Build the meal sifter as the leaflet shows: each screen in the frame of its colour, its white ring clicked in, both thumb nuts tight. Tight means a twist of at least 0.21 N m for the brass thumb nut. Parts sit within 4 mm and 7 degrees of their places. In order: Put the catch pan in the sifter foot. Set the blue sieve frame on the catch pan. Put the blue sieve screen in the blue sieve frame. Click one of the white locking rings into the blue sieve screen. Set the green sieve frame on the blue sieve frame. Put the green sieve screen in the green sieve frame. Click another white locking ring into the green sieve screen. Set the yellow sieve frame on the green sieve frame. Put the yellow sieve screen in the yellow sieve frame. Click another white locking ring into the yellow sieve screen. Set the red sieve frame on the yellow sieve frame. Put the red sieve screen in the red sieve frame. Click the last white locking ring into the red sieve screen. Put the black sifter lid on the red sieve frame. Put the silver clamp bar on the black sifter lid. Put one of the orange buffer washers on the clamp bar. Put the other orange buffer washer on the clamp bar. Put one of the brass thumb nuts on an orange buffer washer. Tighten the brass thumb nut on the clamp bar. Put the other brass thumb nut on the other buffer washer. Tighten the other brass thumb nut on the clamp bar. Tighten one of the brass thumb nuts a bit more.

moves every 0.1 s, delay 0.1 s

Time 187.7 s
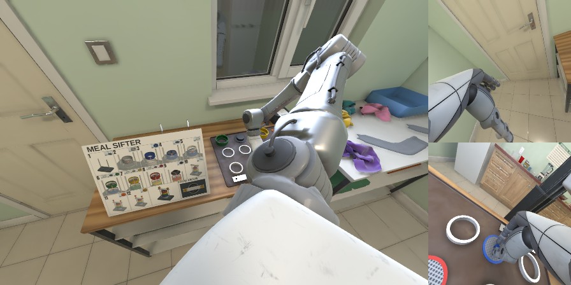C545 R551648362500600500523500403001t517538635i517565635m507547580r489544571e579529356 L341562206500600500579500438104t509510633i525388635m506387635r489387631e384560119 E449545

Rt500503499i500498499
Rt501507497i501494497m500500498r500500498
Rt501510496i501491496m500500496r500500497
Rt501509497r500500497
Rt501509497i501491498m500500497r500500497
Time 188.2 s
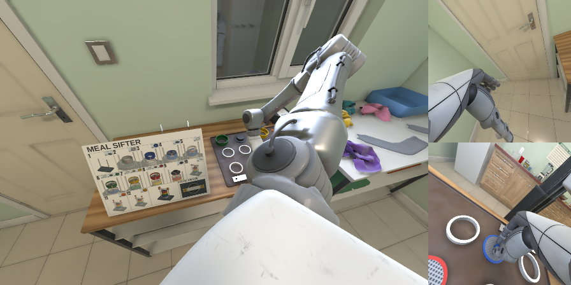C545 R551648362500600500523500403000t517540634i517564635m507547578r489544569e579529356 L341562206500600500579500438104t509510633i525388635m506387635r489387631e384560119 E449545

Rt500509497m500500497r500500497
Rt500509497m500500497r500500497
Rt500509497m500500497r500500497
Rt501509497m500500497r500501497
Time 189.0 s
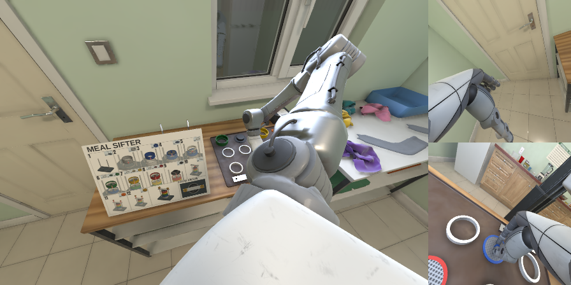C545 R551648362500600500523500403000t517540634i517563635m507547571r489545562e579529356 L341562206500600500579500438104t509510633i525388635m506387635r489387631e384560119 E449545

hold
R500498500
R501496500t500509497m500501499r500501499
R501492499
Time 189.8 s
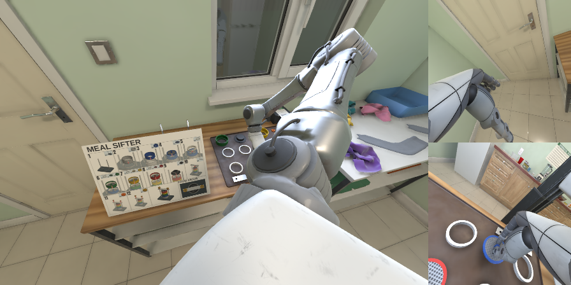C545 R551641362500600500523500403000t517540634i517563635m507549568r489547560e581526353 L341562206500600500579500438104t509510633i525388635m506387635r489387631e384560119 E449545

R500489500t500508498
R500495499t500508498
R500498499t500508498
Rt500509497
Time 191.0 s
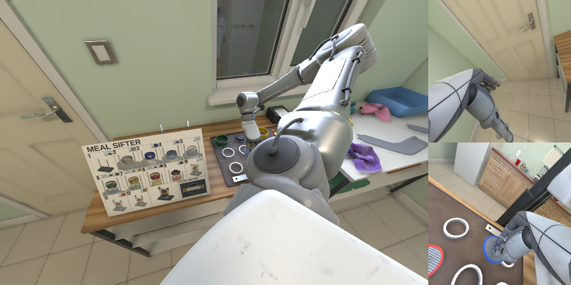C545 R540628368500600500523500403000t517540634i517563635m507549568r489547560e581524352 L341562206500600500579500438104t509510633i525388635m506387635r489387631e383560119 E449545

R459467522
R459467522
R458466522
R458466522
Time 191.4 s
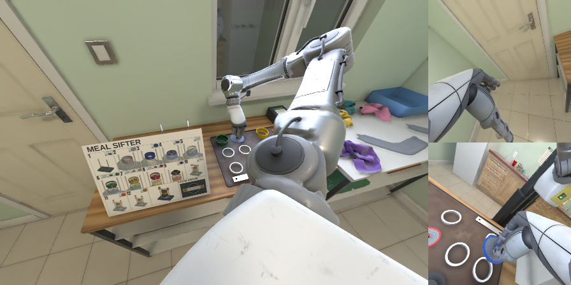C545 R523614377500600500523500403000t517540634i517563635m507549568r489547560e575526358 L341562206500600500579500438104t509510633i525388635m506387635r489387631e384560119 E449545

R459467521e469503517
R458467522e465501517
R458466522t500508498e463501516
R458466521t500508498e460502515
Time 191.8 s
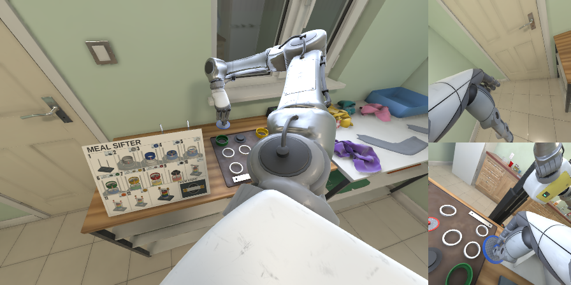C545 R505601387500600500523499403000t517540634i517563635m507549568r489547560e562528364 L341562206500600500579500438104t509510633i525388635m506387635r489387631e384561119 E449545

R457468519t500508498e457502514
R454471516t500509497e453502513
R450477509e451502511
R446485500501499500500e450503508
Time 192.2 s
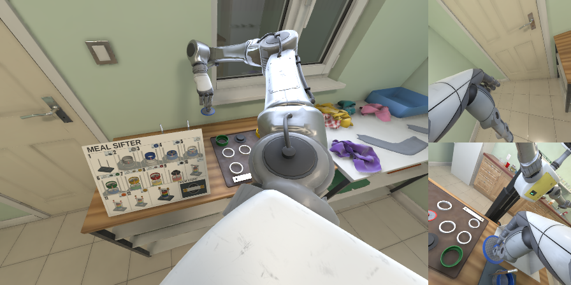C545 R486588395500600499523499403000t517540634i517563635m507549568r489547560e545528370 L341562206500600500579500438104t509510633i525388635m506387635r489387631e384561119 E449545

R445494491t500508497e452506506
R446503484t500508498e457507503
R449512480t500508498e459509502
R453522480500499501500t500508498
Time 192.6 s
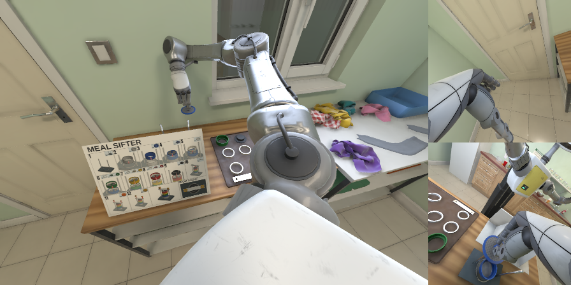C545 R463586391501600500524500403000t517540634i517563635m507549568r489547560e526530372 L342562205500600500579500438104t509510633i525388635m506387635r489387631e384560119 E449545

R464535484500499501500t500509497
R475547488
R488554494
R497556497t500508497
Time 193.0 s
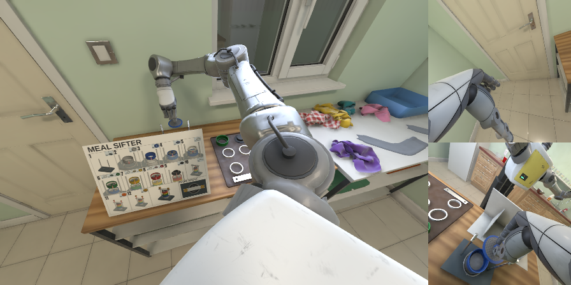C545 R449602385501600499525499403000t517540634i517563635m507549568r489547560e513538373 L342562205500600500579500438104t509510633i525388635m506387635r489387631e385561119 E449545

R502552499t500508498
R503544500t500508498
R502533499t500508498
R501524499t500509497
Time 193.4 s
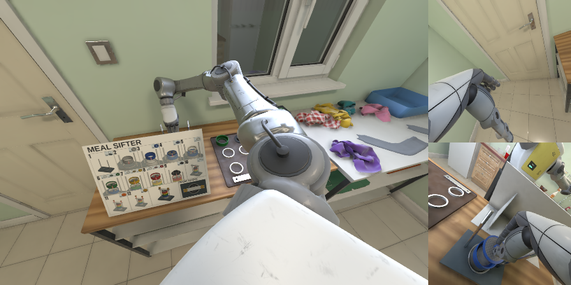C545 R448623384501600499525499403000t517540634i517563635m507549568r489547560e510549373 L342562205500600500579500438104t509510633i525388635m506387635r489387631e384561119 E449545

R501514499
R501506500
Rt500508497
R501500499t500508498
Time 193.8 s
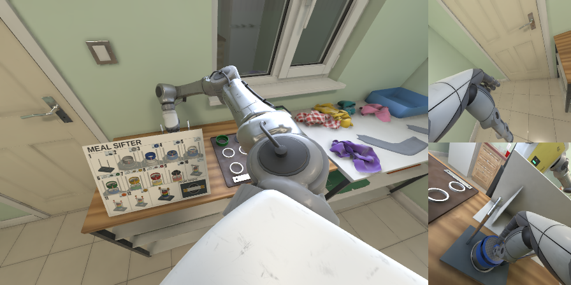C545 R448629385500600500525500403000t517540634i517563635m507549568r489547560e509553372 L342562205500600500579500438104t509510633i525388635m506387635r489387631e384561119 E449545

Rt500508498
Rt500508498
Rt500509497
Rt500509497
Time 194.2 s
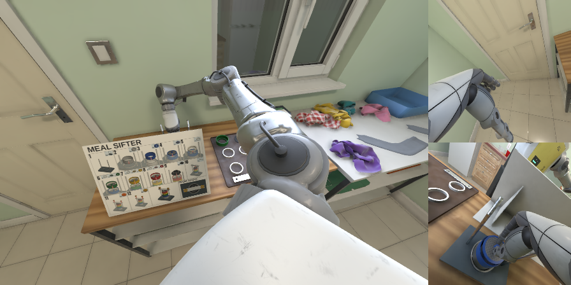C545 R448629384500600500525500403000t517540634i517563635m507549568r489547560e509553372 L342562205500600500579500438104t509510633i525388635m506387635r489387631e384561119 E449545

Rt500509497
Rt500508497
Rt500508497
Rt500508498
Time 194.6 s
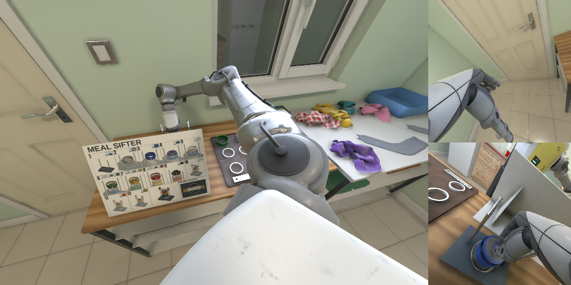C545 R448629384500600500525500403000t517540634i517563635m507549568r489547560e509553372 L342562205500600500579500438104t509510633i525388635m506387635r489387631e384561119 E449545

R502501499t500508498
R502503499t500508498
R501504499t500509497
R501504500t500509497
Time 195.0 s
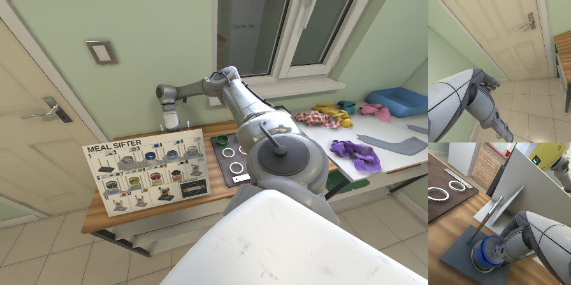C545 R448630384500600500525500403000t517540634i517563635m507549568r489547560e509553372 L342562205500600500579500438104t509510633i525388635m506387635r489387631e384561119 E449545

R501504500t500509497
R501506499t500508498
R501510499t500508498
R501513499t500508498
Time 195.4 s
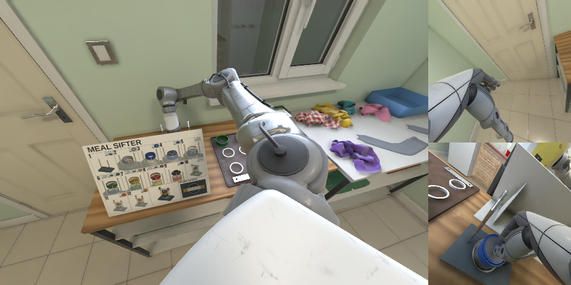C545 R448632384500600500525500403000t517540634i517563635m507549568r489547560e509555372 L342562205500600500579500438104t509510633i525388635m506387635r489387631e384561119 E449545

R501511500t500509497
R501507500t500509497
Rt500509497
R501500499t500508497
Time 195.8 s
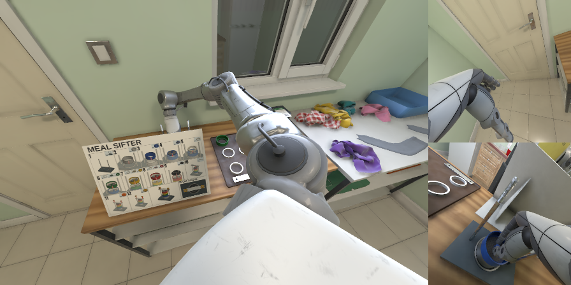C545 R448637384500600500525499403000t517540634i517563635m507549568r489547560e507558372 L342562205500600500579500438104t509510633i525388635m506387635r489387631e384561119 E449545

Rt500508497
Rt500508497
Rt500509498
R501500500t500509498
R500500501t500509498
Rt500508497
R499500500t500508497
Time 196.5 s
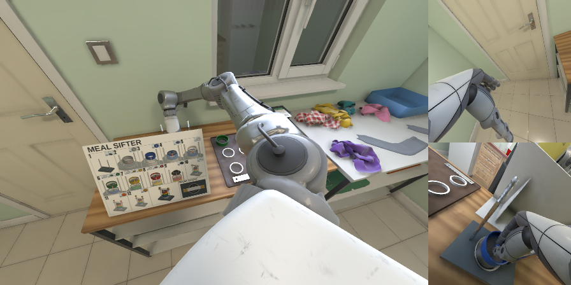C545 R448637385500600500525500403000t517540634i517563635m507549568r489547560e507558372 L342562205500600500579500438104t509510633i525388635m506387635r489387631e384561119 E449545

R500500498t500508497
hold
R502500498t500509498
R502500498t500509498
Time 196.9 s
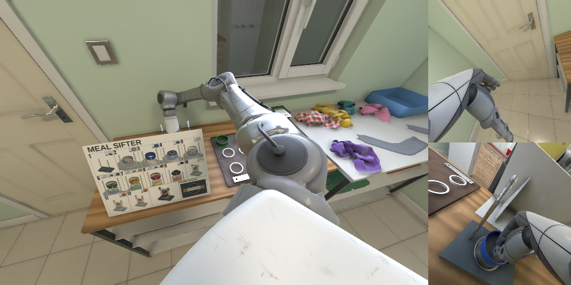C545 R448637384500600500525500403000t517539634i517563635m507549568r489547560e507558372 L342562205500600500579500438104t509510633i525388635m506387635r489387631e384561119 E449545

R503500498t500509497
hold
R503500500
R503500501
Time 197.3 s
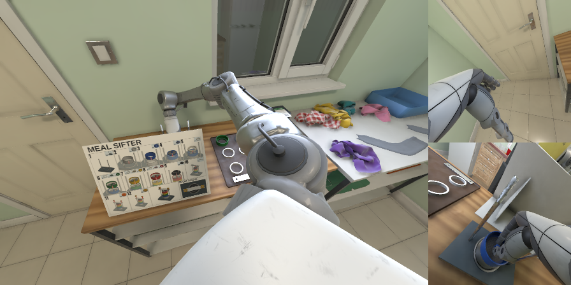C545 R448637384500600500525500403000t517540634i517563635m507549568r489547560e508558372 L342562205500600500579500438104t509510633i525388635m506387635r489387631e384561119 E449545

R503500501
R502500502
R501500502
R500500501
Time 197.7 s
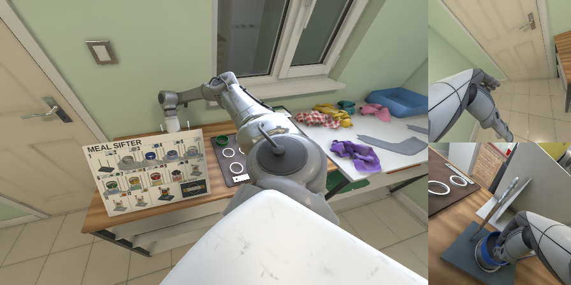C545 R449637385500600500525500403000t517540634i517563635m507549568r489547560e508558372 L342562205500600500579500438104t509510633i525388635m506387635r489387631e384561119 E449545

R499500500t500508498i501491497
R499500500
R500500499
R501500498t500509497
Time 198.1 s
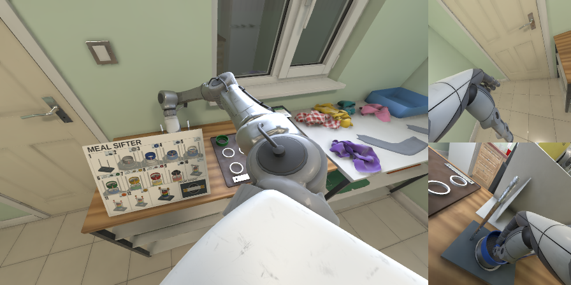C545 R448637385500600500525500403000t517539634i517563635m507549568r489547560e507558372 L342562205500600500579500438104t509510633i525388635m506387635r489387631e384561119 E449545

hold
hold
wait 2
R500500500
hold
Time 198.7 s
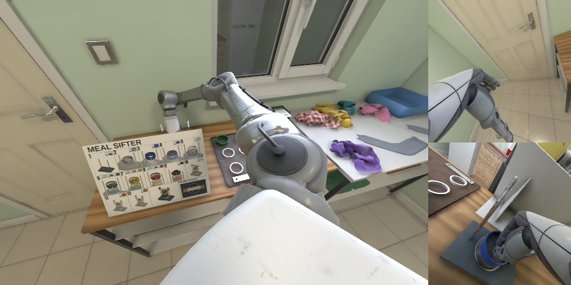C545 R448637384500600500525500403000t517539634i517562635m507549568r489547560e507558372 L342562205500600500579500438104t509510633i525388635m506387635r489387631e384561119 E449545

R499500500
R500500499
R500500498
R501500497
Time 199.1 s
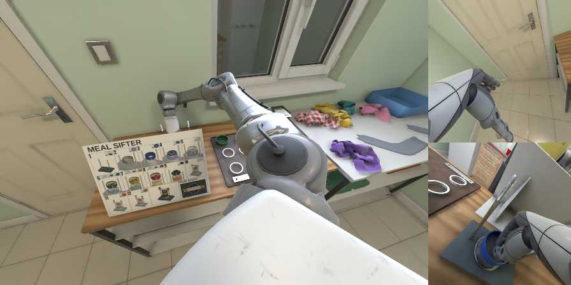C545 R448637384500600500525500403000t517539634i517562635m507549568r489547560e507558372 L342562205500600500579500438104t509510633i525388635m506387635r489387631e384561119 E449545

R502500497
R503500498
R504500499
R504500500
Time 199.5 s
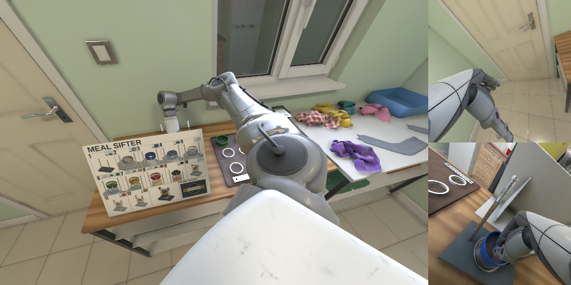C545 R448637384500600500525500403000t517539634i517562635m507549568r489547560e508558372 L342562205500600500579500438104t509510633i525388635m506387635r489387631e384561119 E449545

R503500501
R502500502
R501500502
R501500502
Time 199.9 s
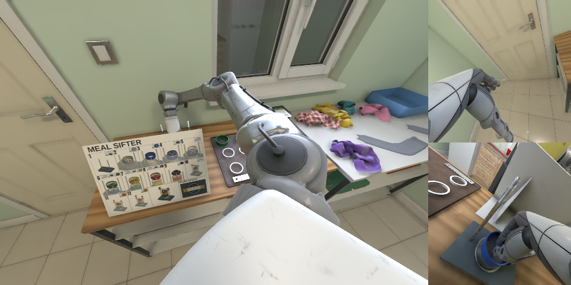C545 R449637384500600500525500403000t517539634i517562635m507549568r489547560e508558372 L342562205500600500579500438104t509510633i525388635m506387635r489387631e384561119 E449545

R500500501
R499500500
hold
R500500499
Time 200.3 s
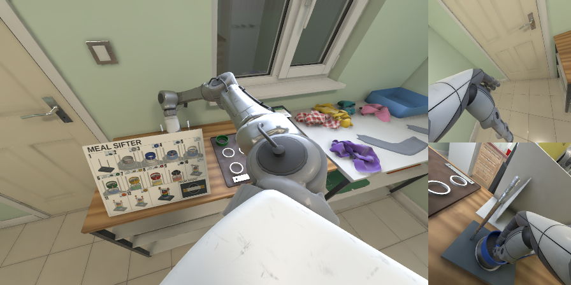C545 R448637385500600500525500403000t517539634i517562635m507549568r489547560e507558372 L342562205500600500579500438104t509510633i525388635m506387635r489387631e384561119 E449545

R501500498
hold
hold
R501499499
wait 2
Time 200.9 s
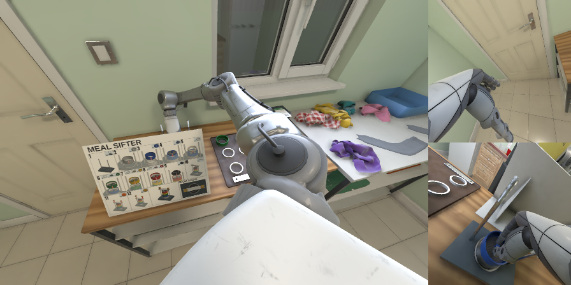C545 R448637384500600500525500403000t517539634i517562635m507549568r489547560e507558372 L342562205500600500579500438104t509510633i525388635m506387635r489387631e384561119 E449545

R501489500e498492500
R501478500
R501477499
R501484499
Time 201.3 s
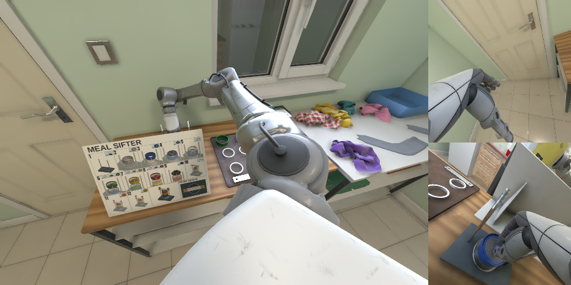C545 R448631384500600500525500403000t517539634i517562635m507549568r489547560e508554372 L342562205500600500579500438104t509510633i525388635m506387635r489387631e384561119 E449545

R501492499
R501497500
hold
hold
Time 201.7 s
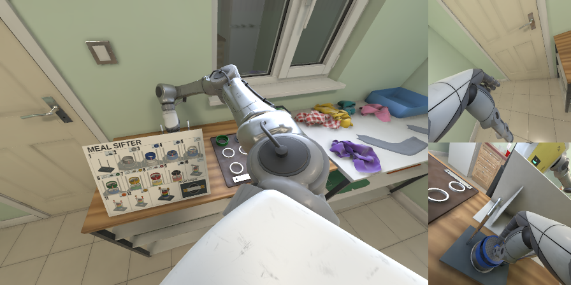C545 R448629384500600500525500403000t517539634i517562635m507549568r489547560e509552372 L342562205500600500579500438104t509510633i525388635m506387635r489387631e384561119 E449545

hold
R502501500
R502504501
R502504501
R502504500
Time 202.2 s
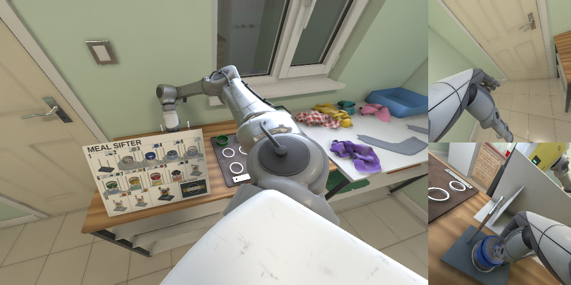C545 R448630385500600500525500403000t517539634i517562635m507549568r489547560e509553372 L342562205500600500579500438104t509510633i525388635m506387635r489387631e384561119 E449545

R501505500
R501507499
R501510499
R501512500
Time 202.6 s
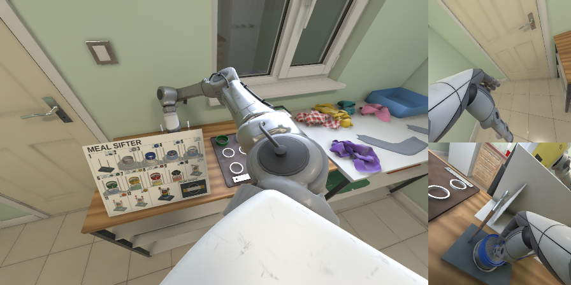C545 R449632385500600500525500403000t517539634i517562635m507549568r489547560e508554372 L342562205500600500579500438104t509510633i525388635m506387635r489387631e384561119 E449545

R501510500
R501507499
R501503499
hold
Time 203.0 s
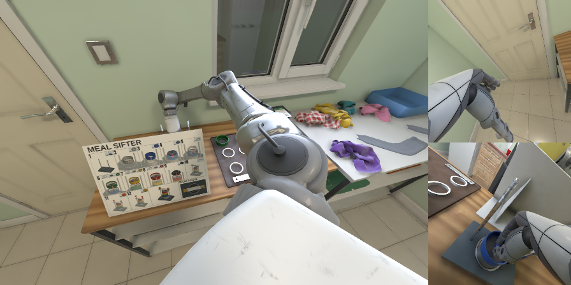C545 R449637385500600500525500403000t517539634i517562635m507549568r489547560e507557372 L342562205500600500579500438104t509510633i525388635m506387635r489387631e384561119 E449545

hold
R501500500
R501500501
R500500500
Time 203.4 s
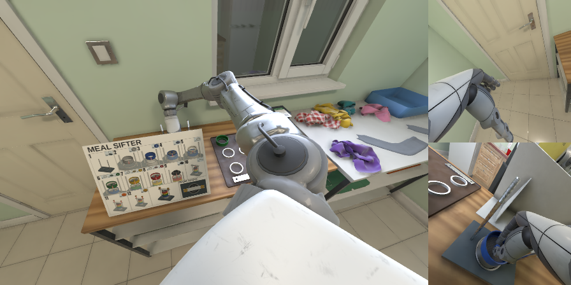C545 R449637385500600500525500403000t517539634i517562635m507549568r489547560e507557372 L342562205500600500579500438104t509510633i525388635m506387635r489387631e384561119 E449545

R499500499
hold
R501500498
R502500497
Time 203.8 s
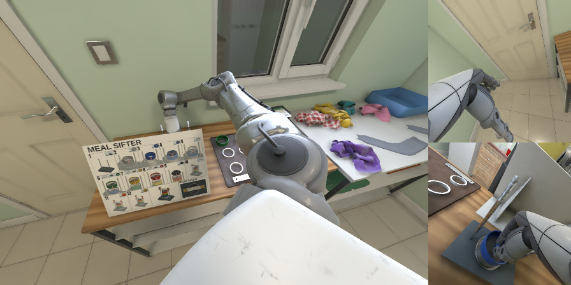C545 R448637385500600500525500403000t517539634i517562635m507549568r489547560e507557372 L342562205500600500579500438104t509510633i525388635m506387635r489387631e384561119 E449545

hold
R503500499
hold
R503500500
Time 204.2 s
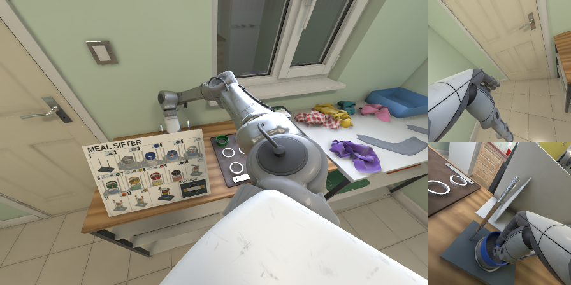C545 R449637384500600500525500403000t517539634i517562635m507549568r489547560e507557372 L342562205500600500579500438104t509510633i525388635m506387635r489387631e384561119 E449545

R503500501
hold
R502499502
R501499502
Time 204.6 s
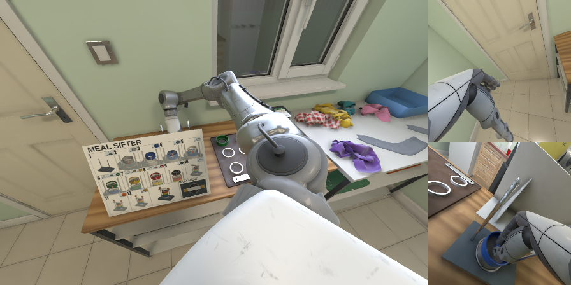C545 R449637385500600500525500403000t517540634i517562635m507549568r489547560e508557372 L342562205500600500579500438104t509510633i525388635m506387635r489387631e384561119 E449545

R500500501
R500500501
R500500500
R500500499
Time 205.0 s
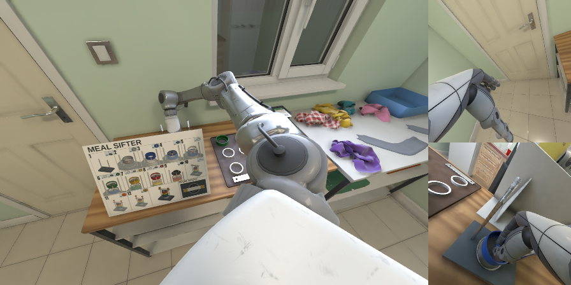C545 R449637385500600500525500403000t517540634i517563635m507549568r489547560e507557372 L342562205500600500579500438104t509510633i525388635m506387635r489387631e384561119 E449545

R501500498
R501499498
hold
hold
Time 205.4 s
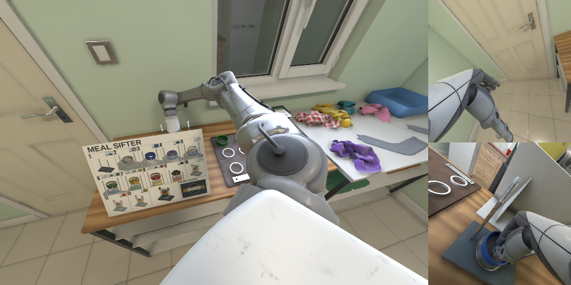C545 R449637385500600500525500403000t517540634i517563635m507549568r489547560e507557372 L342562205500600500579500438104t509510633i525388635m506387635r489387631e384561119 E449545

R501499500
R500500501
hold
R500500499
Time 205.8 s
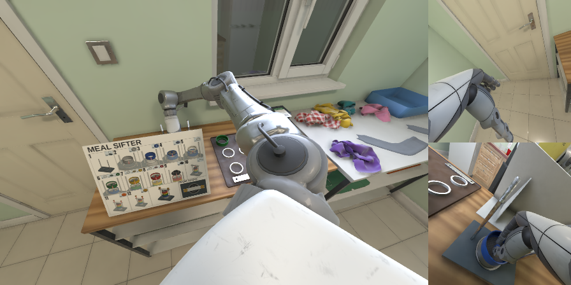C545 R448637385500600500525500403000t517540634i517563635m507549568r489547560e507557372 L342562205500600500579500438104t509510633i525388635m506387635r489387631e384561119 E449545

R500500498
R500500497
hold
R502500498
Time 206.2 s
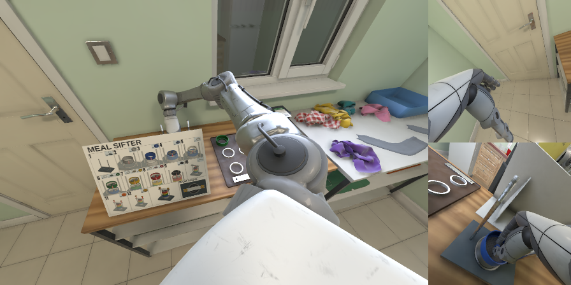C545 R448637385500600500525500403000t517540634i517563635m507549568r489547560e507557372 L342562205500600500579500438104t509510633i525388635m506387635r489387631e384561119 E449545

R503500499
R504500499
R504500500
R503500501
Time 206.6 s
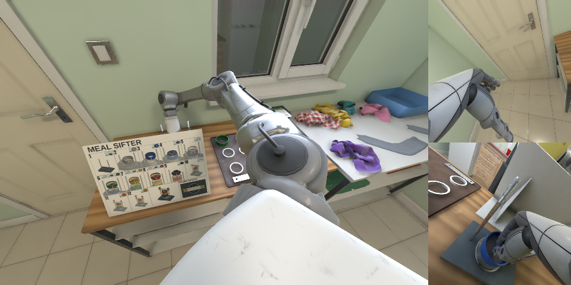C545 R449637384500600500525500403000t517540634i517563635m507549568r489547560e508557372 L342562205500600500579500438104t509510633i525388635m506387635r489387631e384561119 E449545

R502500502
hold
R501500502
R500500502
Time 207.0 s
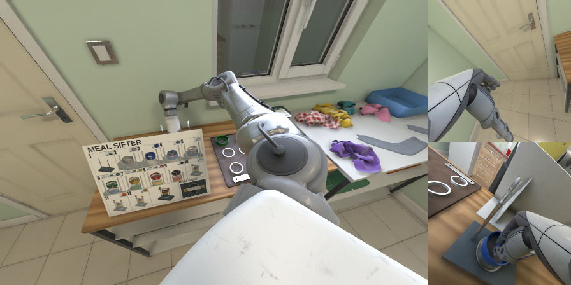C545 R449637385500600500525500403000t517540634i517563635m507549568r489547560e508557372 L342562205500600500579500438104t509510633i525388635m506387635r489387631e384561119 E449545

R499500501
Rt501507498
R500500499
R501500498
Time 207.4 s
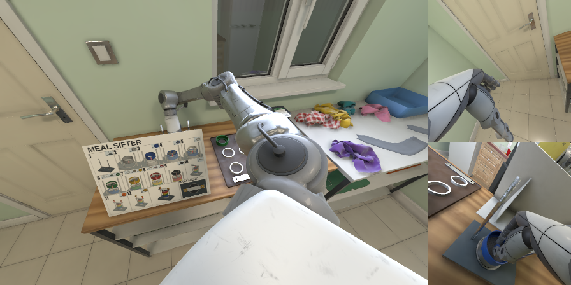C545 R449637385500600500525500403000t517540634i517563635m507549568r489547560e507558372 L342562205500600500579500438104t509510633i525388635m506387635r489387631e384561119 E449545

R501499498
hold
hold
R501493499
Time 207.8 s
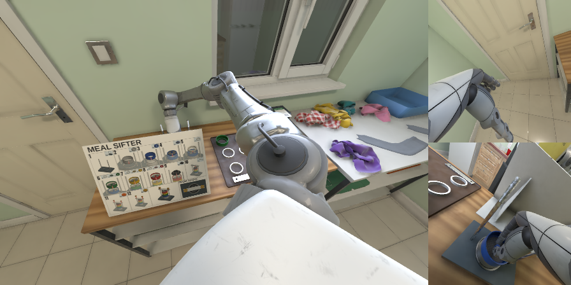C545 R449637385500600500525500403000t517539634i517562635m507549568r489547560e507557372 L342562205500600500579500438104t509510633i525388635m506387635r489387631e384561119 E449545

R501487499
R501483499
R501483499
R500486499
